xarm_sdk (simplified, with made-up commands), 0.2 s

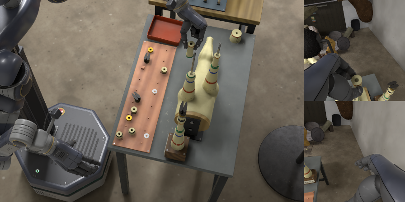R 351 -337 442, 25 43 -87, 87 -50 0, 96, tips 15 -12 123, 21 106 124, 4 106 125, -13 107 122, -28 104 102. L 611 100 551, 4 -50 -87, -100 -10 1, 9, tips 16 -28 124, 16 -58 126, 7 -45 63, -10 -43 56, -22 -42 51. Base. Camera 685 -826 1847, -11 46 -88, 97 25 1
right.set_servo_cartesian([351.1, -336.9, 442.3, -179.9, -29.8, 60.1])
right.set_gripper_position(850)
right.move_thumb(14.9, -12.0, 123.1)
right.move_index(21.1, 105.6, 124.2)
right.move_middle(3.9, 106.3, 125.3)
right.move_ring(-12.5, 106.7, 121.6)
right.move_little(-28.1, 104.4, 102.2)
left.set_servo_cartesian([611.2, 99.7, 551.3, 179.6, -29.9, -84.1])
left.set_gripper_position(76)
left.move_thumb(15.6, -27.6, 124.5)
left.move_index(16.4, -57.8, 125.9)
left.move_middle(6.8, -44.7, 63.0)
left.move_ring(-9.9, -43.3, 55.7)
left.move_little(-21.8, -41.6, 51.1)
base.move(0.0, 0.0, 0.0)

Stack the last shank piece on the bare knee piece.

right.set_servo_cartesian([351.2, -336.5, 442.5, -179.9, -29.8, 60.1])
left.set_servo_cartesian([624.4, 116.4, 550.6, 179.9, -29.9, -84.1])
left.set_gripper_position(0)
left.move_thumb(17.6, -42.8, 120.4)
left.move_index(18.7, -42.3, 120.0)
left.move_middle(6.8, -44.7, 62.9)
left.move_ring(-10.0, -43.6, 55.4)
left.move_little(-21.0, -40.8, 51.0)
